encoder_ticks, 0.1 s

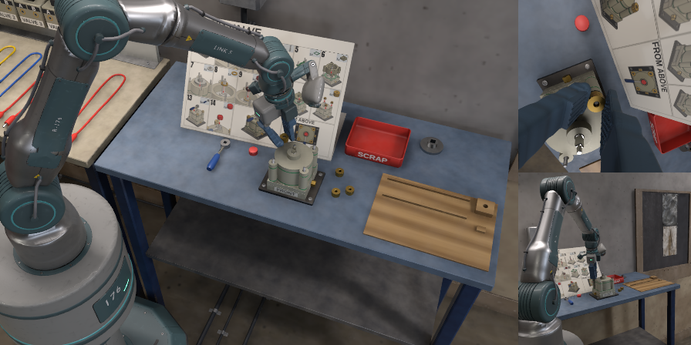R joints -44 25 100 3 44 79, 447 417 111, 11 16 -98, 59 78 20, 19. Torso joints 110. Base. Camera 730 -508 1055, -24 62 -75, 94 35 -1
1546,2333,3182,2086,2548,2944,19,110,0,0,2048

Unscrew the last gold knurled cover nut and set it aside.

1568,2345,3163,2168,2584,2551,0,110,0,0,2048
